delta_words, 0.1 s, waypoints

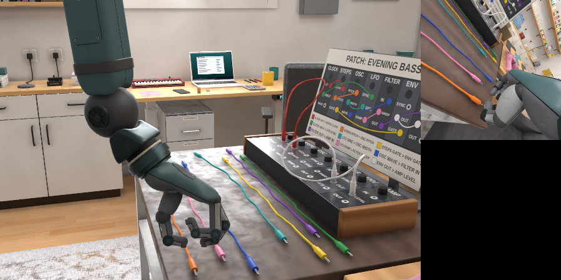R -26 330 549, 1 97 -26, 100 0 4, 8, tips 17 30 106, 18 63 108, 7 44 74. Camera 1188, 0 28 96, 100 1 0

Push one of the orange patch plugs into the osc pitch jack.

R left 5 down 20 away 10 ccw 1 open 1t500500500i500500500m500500500
